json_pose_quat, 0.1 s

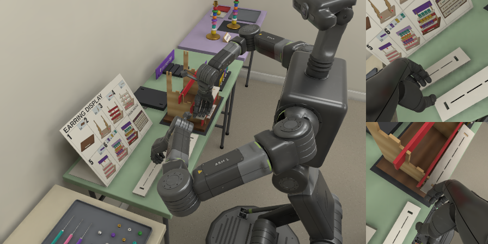R 409 -145 128, 8 50 -86, 6 -87 -50, 49, tips 15 15 125, 21 78 125, 4 79 125, -13 79 122, -28 81 109. L 440 114 85, -16 -5 -99, -99 -1 16, 26, tips 15 -27 125, 21 -67 126, 4 -68 126, -12 -67 121, -28 -70 109. Base. Camera 78 832 977, 28 -70 -66, -93 -38 0
{"right": {"position": [0.409, -0.145, 0.128], "rotation": [0.258, -0.965, -0.019, -0.048], "gripper": 0.049, "thumb": [0.015, 0.015, 0.125], "index": [0.021, 0.078, 0.125], "middle": [0.004, 0.079, 0.125], "ring": [-0.013, 0.079, 0.122], "little": [-0.028, 0.081, 0.109]}, "left": {"position": [0.440, 0.114, 0.085], "rotation": [0.074, 0.709, -0.700, -0.039], "gripper": 0.026, "thumb": [0.015, -0.027, 0.125], "index": [0.021, -0.067, 0.126], "middle": [0.004, -0.068, 0.126], "ring": [-0.012, -0.067, 0.121], "little": [-0.028, -0.070, 0.109]}, "base": [0.000, 0.000, 0.000]}

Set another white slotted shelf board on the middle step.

{"right": {"position": [0.433, -0.095, 0.113], "rotation": [0.260, -0.964, -0.019, -0.049], "gripper": 0.050, "index": [0.021, 0.079, 0.125]}, "left": {"position": [0.451, 0.171, 0.079], "rotation": [0.073, 0.710, -0.700, -0.040], "middle": [0.004, -0.067, 0.125], "ring": [-0.013, -0.067, 0.121], "little": [-0.028, -0.069, 0.109]}}
